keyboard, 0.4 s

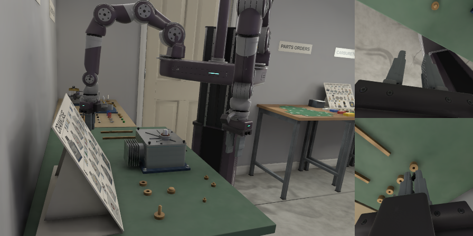R -371 360 1217, 0 100 0, -29 0 -96, 9. L 231 325 937, 0 100 0, -60 0 80, 32. Base. Camera 426, 2 23 97, 100 -8 0

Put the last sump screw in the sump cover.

R> r75 x9
